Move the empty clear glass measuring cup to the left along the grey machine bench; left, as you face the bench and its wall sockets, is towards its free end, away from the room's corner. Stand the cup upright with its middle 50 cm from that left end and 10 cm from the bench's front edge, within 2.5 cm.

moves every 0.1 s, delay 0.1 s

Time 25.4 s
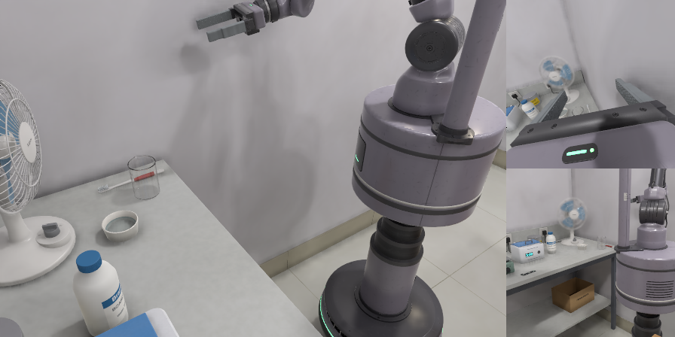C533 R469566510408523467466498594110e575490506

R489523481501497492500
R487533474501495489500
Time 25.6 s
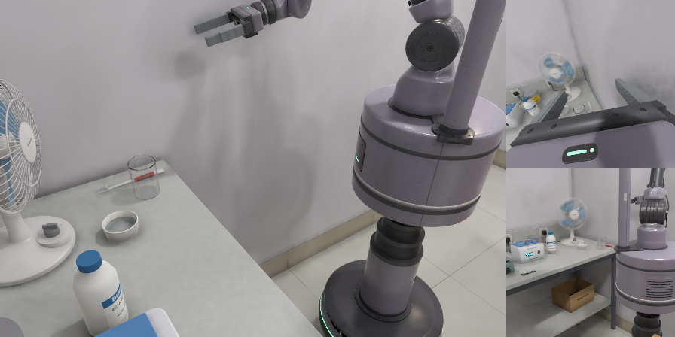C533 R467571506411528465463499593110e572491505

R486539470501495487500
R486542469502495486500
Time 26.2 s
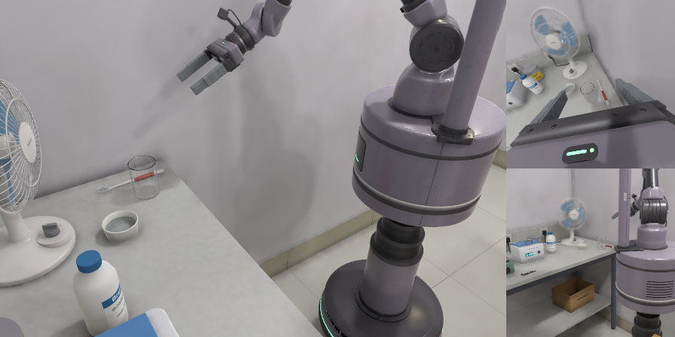C533 R457599486426554460455505589110e556500500

R485545474506498489500
R484544476506499490500
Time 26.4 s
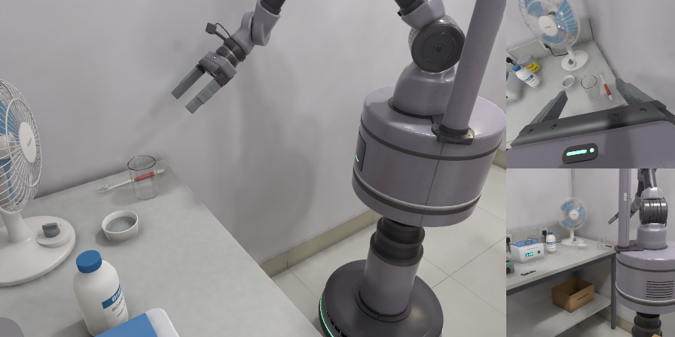C533 R454609480432562461454506588110e550505497

R482541477507500492500
R481539480507501493500
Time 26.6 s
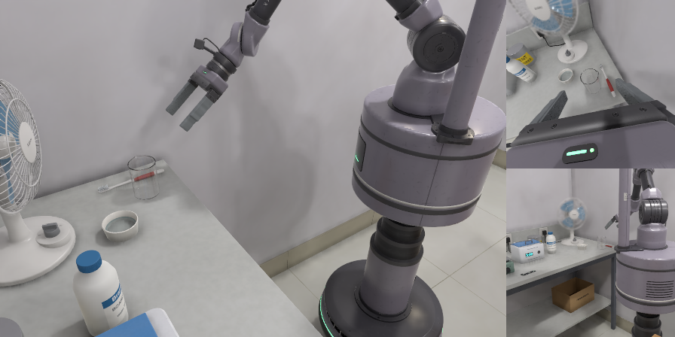C533 R450618475436568463454504588110e544510493

R482532485506501495500
R485524490505501498500
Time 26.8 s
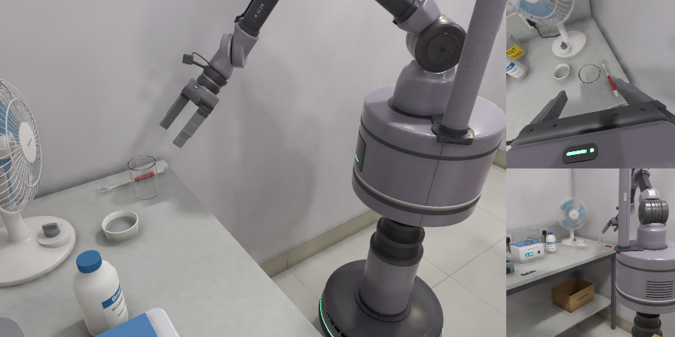C533 R446625472439572467454502589110e540515490

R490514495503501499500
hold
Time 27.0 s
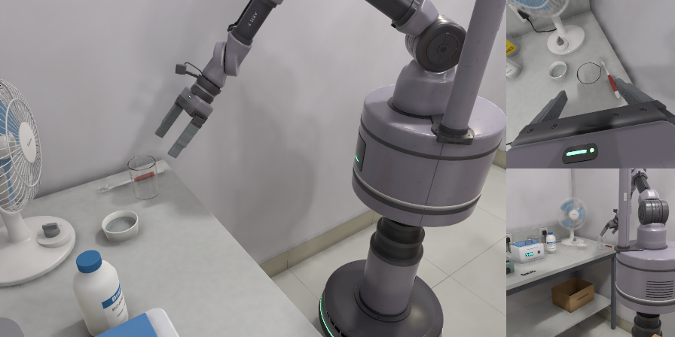C533 R444629470440573469455500589110e537519489

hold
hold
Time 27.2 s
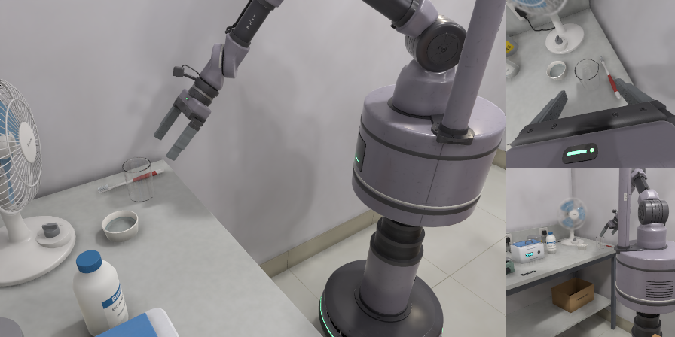C533 R444629470440574469455500589110e537519488

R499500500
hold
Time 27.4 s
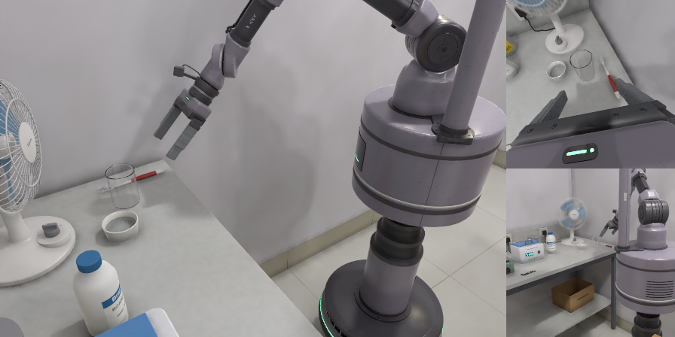C533 R444629470440574469455500589110e537519488

hold
R496499497500498501500
R491498495499496501500
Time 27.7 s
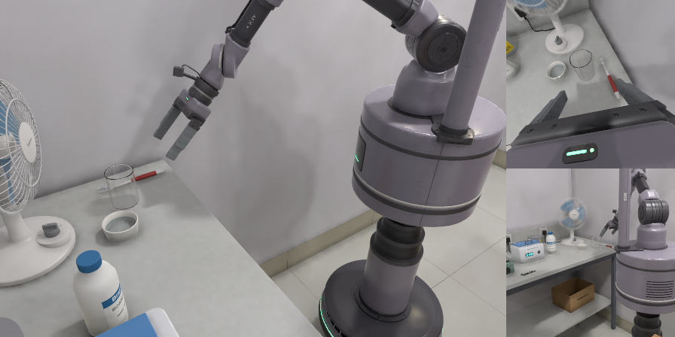C533 R443629470439573469454500589110e537519488

R485496492499495501500
R481494490499493501500
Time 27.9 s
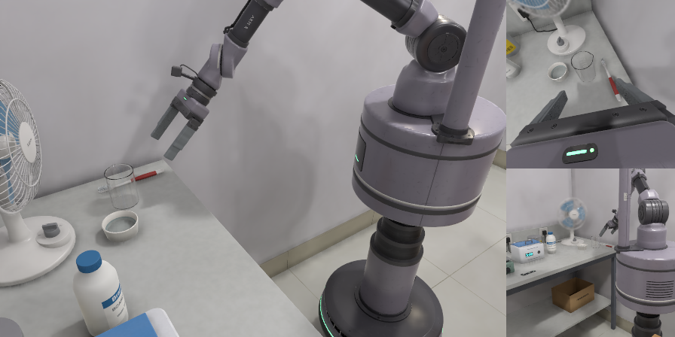C533 R441628469440573466451500587110e536521489

R481494489499492501500
R483497491500493501500
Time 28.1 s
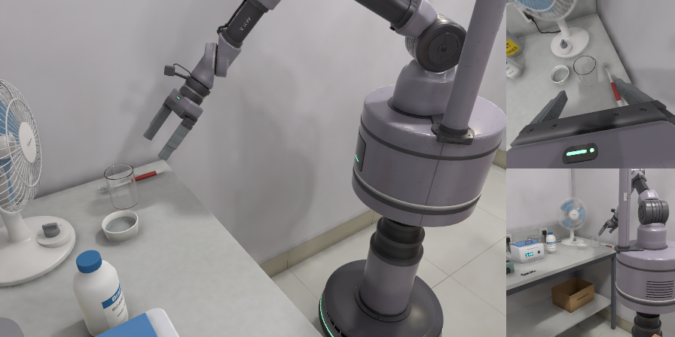C533 R437627466442572463446500584110e534524489

R486500492500495501500
R490503494500496500500
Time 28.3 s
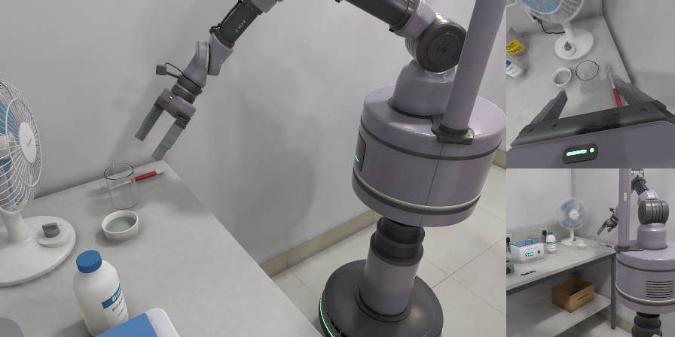C533 R433627464443572460442500582110e533527488

R495503497
hold
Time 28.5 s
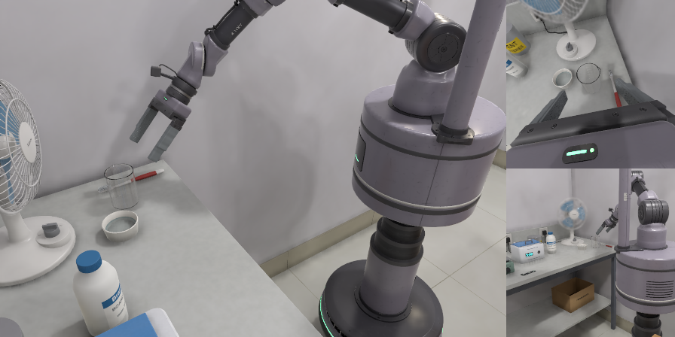C533 R432627463444572459441500580110e532528488

hold
hold
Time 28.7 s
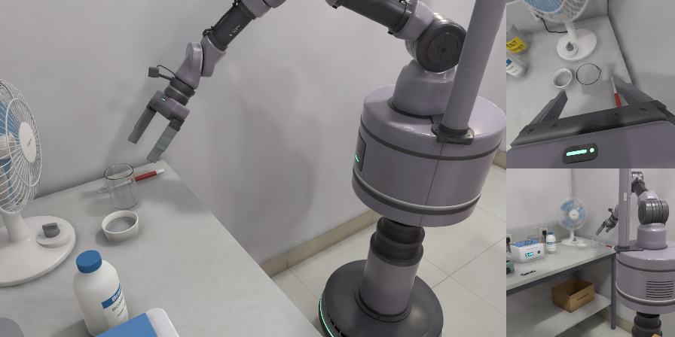C533 R431627463445572458440500580110e532529488

R496507495
R490514491
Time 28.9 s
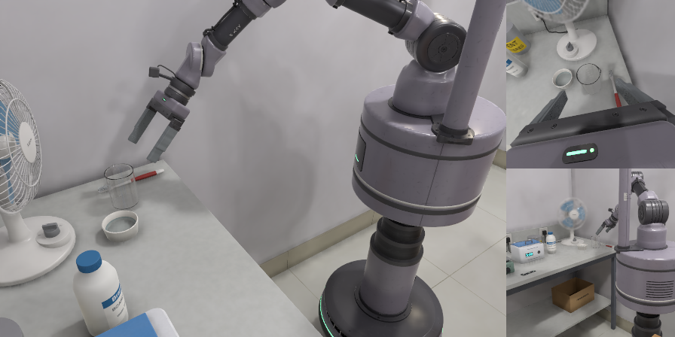C533 R431628463444572458440500580110e531530488

R485519488
R483523487
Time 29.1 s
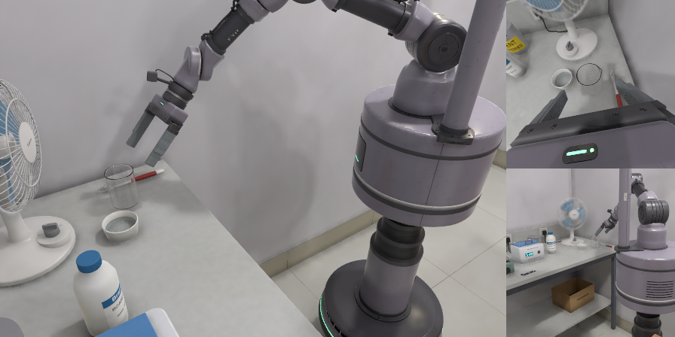C533 R428632460445572458440500580110e529535487

R481524487
R481524486
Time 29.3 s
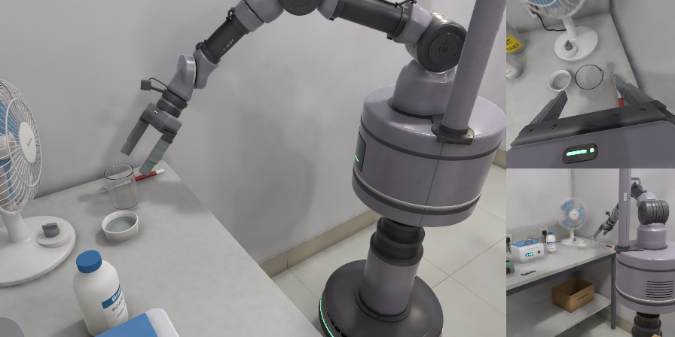C533 R425637457445572458440501580110e526543485

R482522487
R484519489
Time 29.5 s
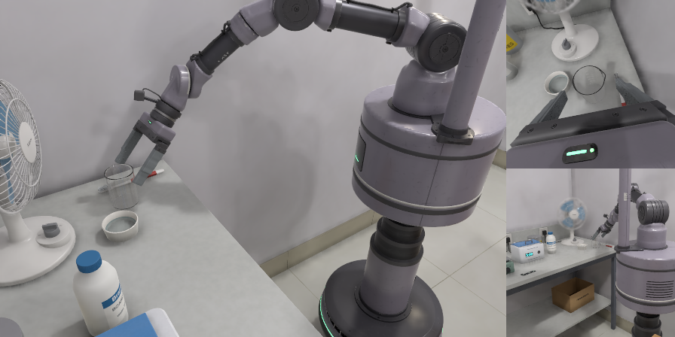C533 R421642454445573458440501580110e525551483

R486516491500500501500
R489514492
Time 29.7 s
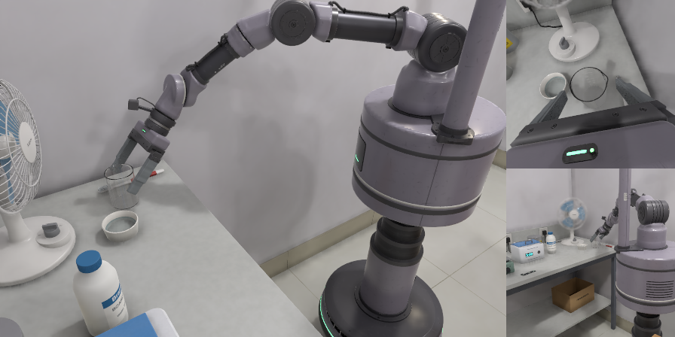C533 R418646452445573458440501580110e524558482

R491510494
R494507497
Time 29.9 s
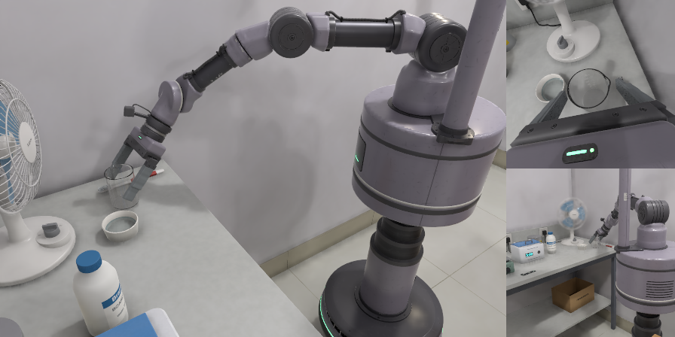C533 R416649450445572458440500580110e523563481

R497503499
R498501499
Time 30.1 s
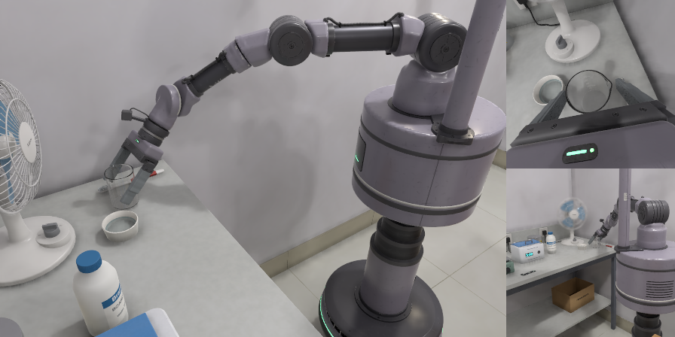C533 R415650450445572458440500580110e523565481

hold
R500500500500500500460
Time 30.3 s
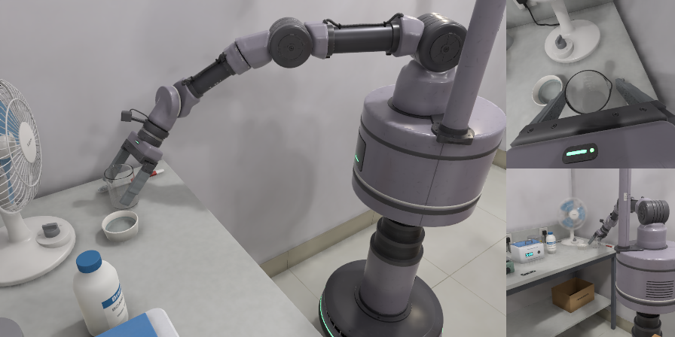C533 R414650450445572458440500580110e523565481

R500500500500500500460
R500500500500500500460
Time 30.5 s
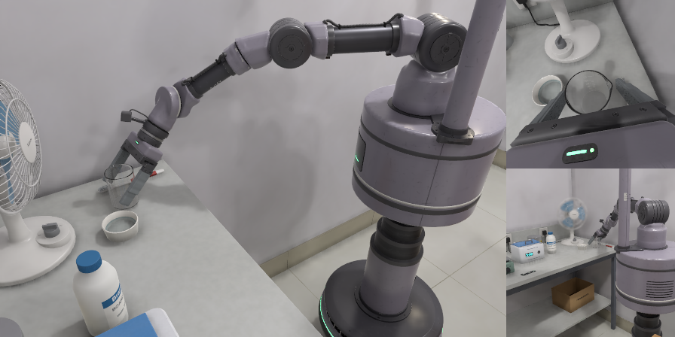C533 R414650450445572458440500580110e523565481

hold
hold
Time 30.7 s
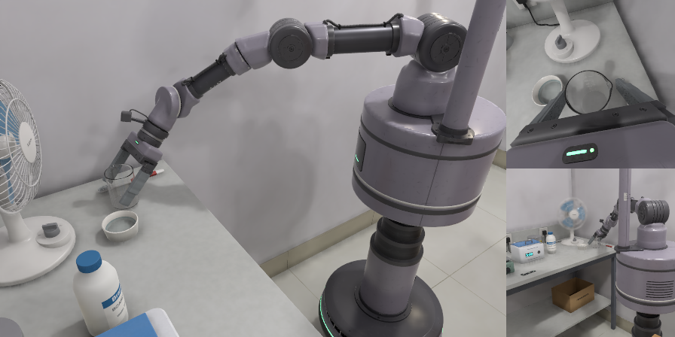C533 R414650449445572458440500580095e523565481

R500500500500500500460
hold
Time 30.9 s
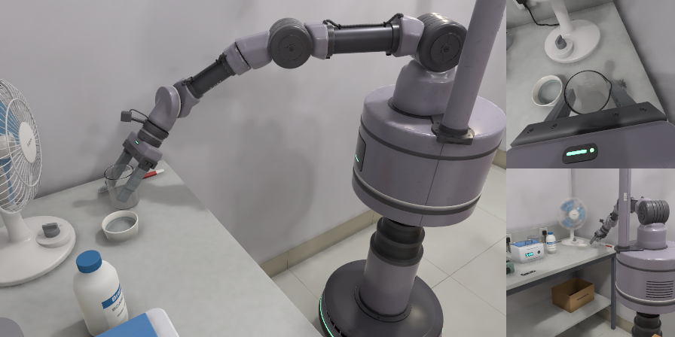C533 R414650449445572458440500580073e523565481

hold
R500499500
R500495500
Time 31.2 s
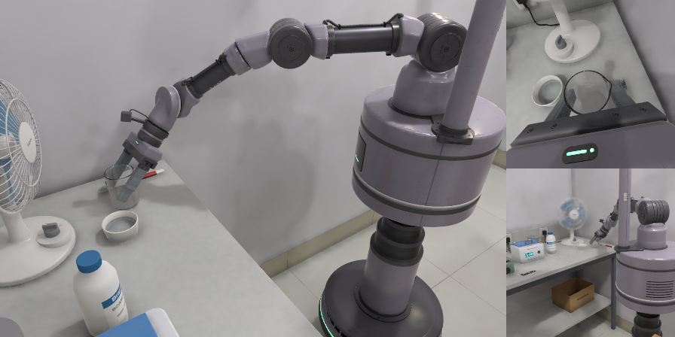C533 R414650449445572458440500580073e523565481

R500489500
R500483500
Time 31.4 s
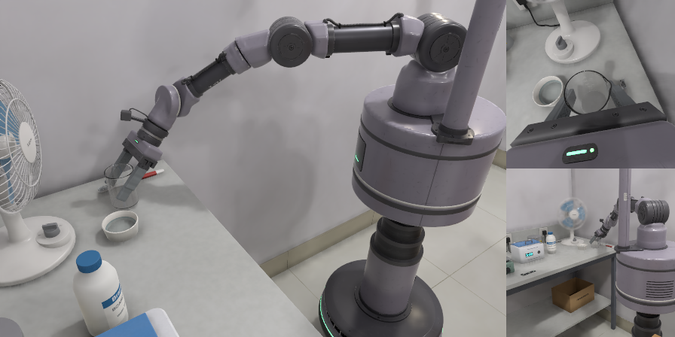C533 R414648449445572458440500580073e523563481

R500479500
R500479500
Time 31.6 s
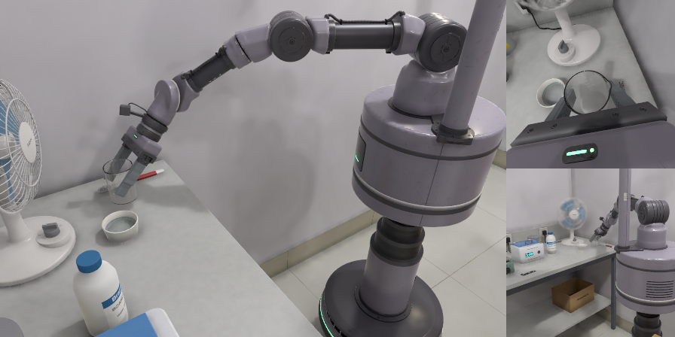C533 R414643449444572458440500580073e524559481

R501483500
R500490500
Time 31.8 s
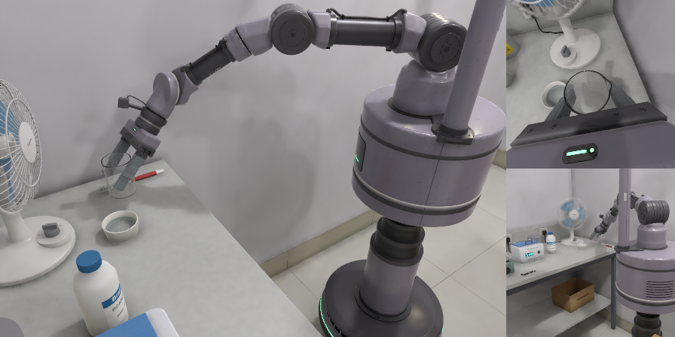C533 R414640449445572458440500580073e524556481

hold
hold
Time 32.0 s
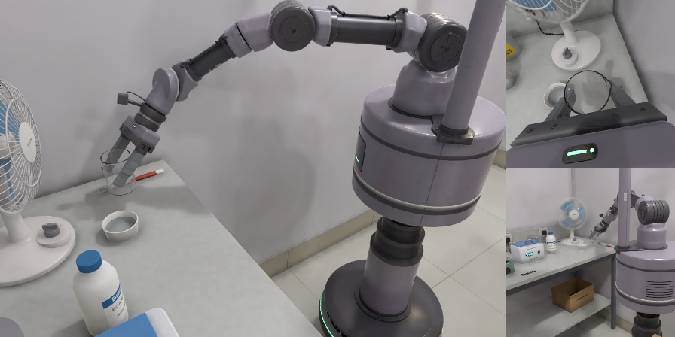C533 R414639449445572458440500580073e524555481

hold
R509499500500499500500
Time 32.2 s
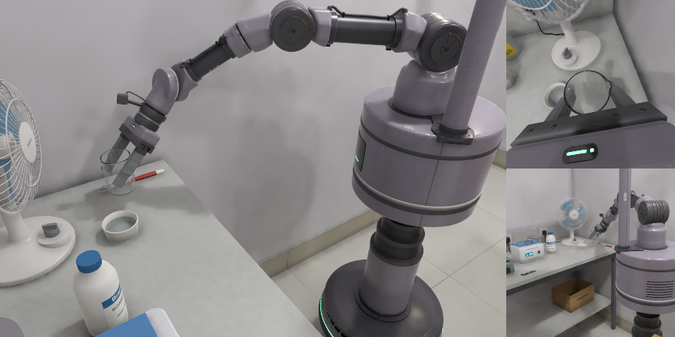C533 R414639449445572458440500580073e524555481

R518499499500498500500
R527498493500496500500
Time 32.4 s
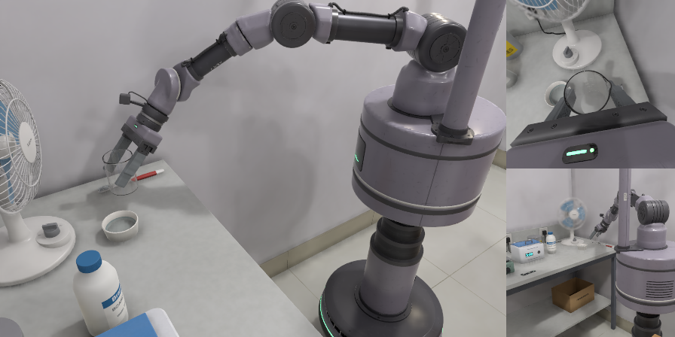C533 R418639449445572458439500579073e525550481

R534498487500495499500
R538498481500495499500
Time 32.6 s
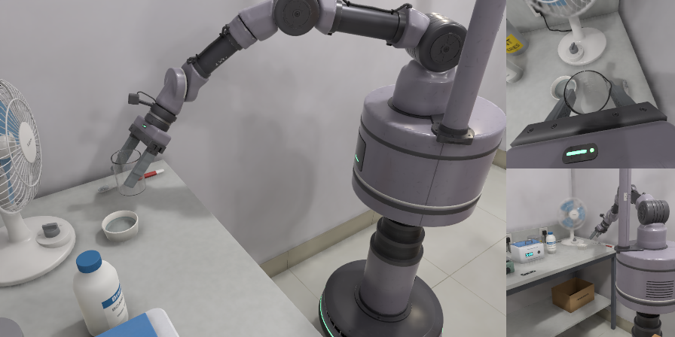C533 R425638447446572456436500577073e526543480

R539498476500495499500
R538498472500495499500
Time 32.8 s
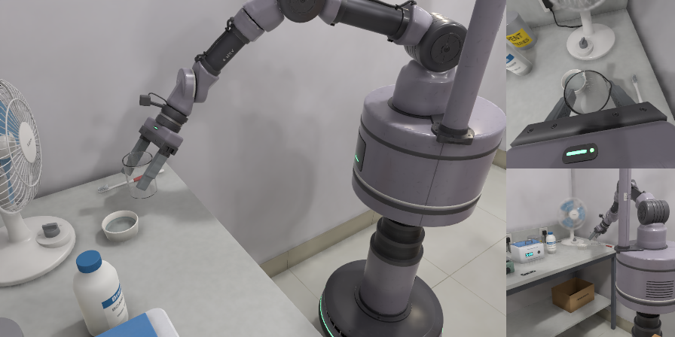C533 R433638442447572454434499575073e529536478

R536499468500494499500
R534500466500494499500
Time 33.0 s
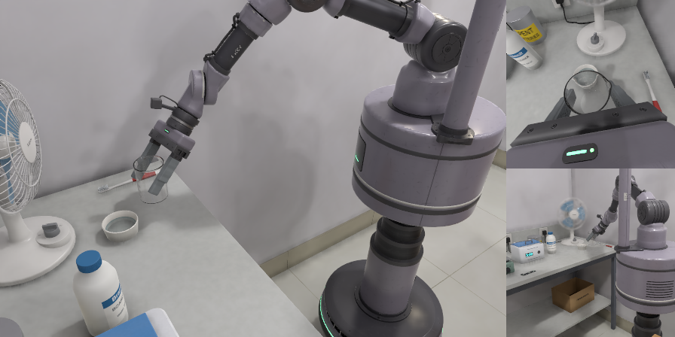C533 R441637436449572453431499573073e531531475

R533499465500493500500
R532499465499493500500
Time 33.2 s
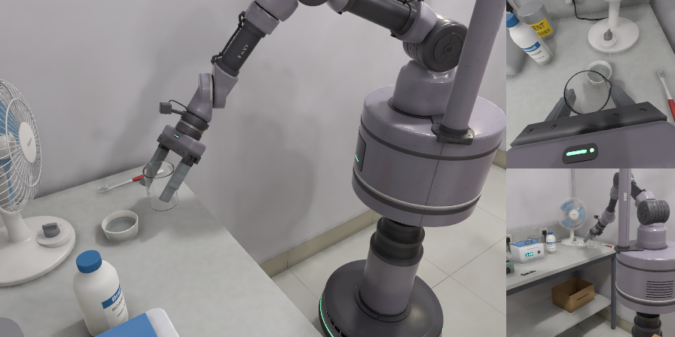C533 R448637428451572451428499569073e533528471

R531500464499493499500
R530500463500493499500
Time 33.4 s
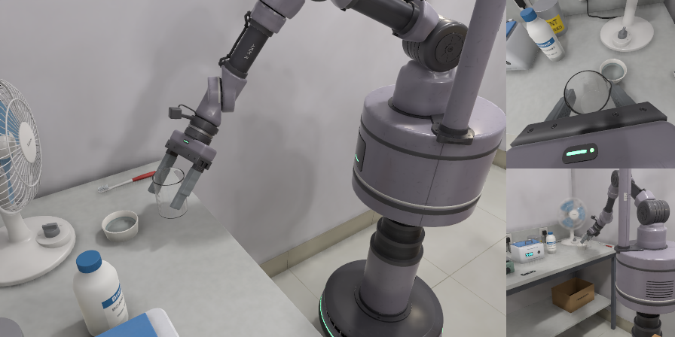C533 R455637421454572448425500566073e535526468

R530500462500494500500
R529500462499494500500
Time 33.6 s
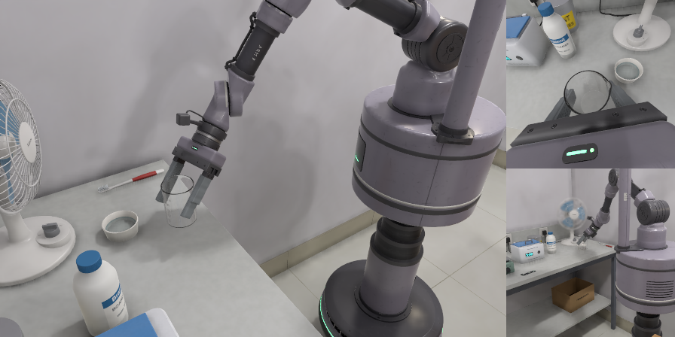C533 R462637413456572446422499563073e537524463

R528500463499493500500
R527501463500493500500
